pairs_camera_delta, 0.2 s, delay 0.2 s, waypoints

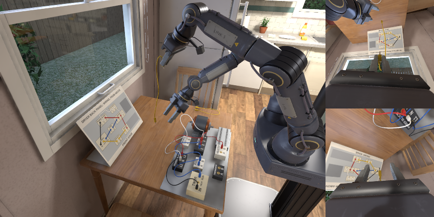R 29 44 998, -58 77 28, 33 53 -78, 60. L 9 -192 781, -44 52 73, -59 45 -67, 11. Base. Camera 837, 2 -83 -56

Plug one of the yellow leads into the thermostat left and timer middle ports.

R: position x=+0 y=+0 z=+0 | L: position x=+0 y=+0 z=+0 rotation rx=+0.2 ry=-0.5 rz=-0.6 grip=-11 | base forward=+0 left=+0 turn_left=+0.0
